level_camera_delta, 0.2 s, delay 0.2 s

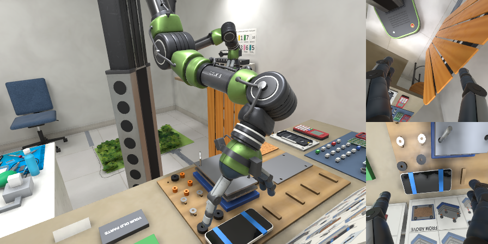R 96 340 357, 0 100 1, 88 0 48, 126, tips 0 -83 140, 12 85 139, -12 86 139. L 269 219 1206, 1 100 0, 58 0 82, 126, tips 0 75 145, 12 -74 147, -12 -74 147. Base. Camera 429, -2 37 93, 100 7 0

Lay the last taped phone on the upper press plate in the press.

R500518492499499500500t500496497i500499500m500499500 L500500500 B500500500
